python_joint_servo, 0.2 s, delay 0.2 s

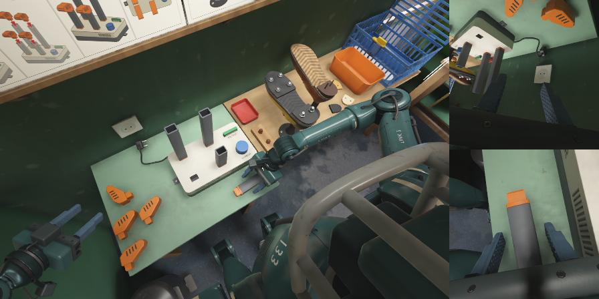R joints 84 44 -112 124 -100 42 -18, 323 -51 27, -5 50 -86, 99 11 0, 60. L joints 84 108 -79 113 131 -57 -50, 388 406 250, 55 -56 -62, 71 70 0, 52. Torso joints 368. Base. Camera 169 149 797, 37 -21 -90, -45 -89 2
right.servo_j([1.458, 0.775, -1.947, 2.157, -1.738, 0.736, -0.322])
right.gripper.move(0.060)
left.servo_j([1.474, 1.882, -1.382, 1.970, 2.287, -0.989, -0.879])
left.gripper.move(0.052)
torso.move(0.368)
base.move(0.000, 0.000, 0.000)

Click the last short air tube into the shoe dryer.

right.servo_j([1.447, 0.769, -1.951, 2.150, -1.753, 0.729, -0.316])
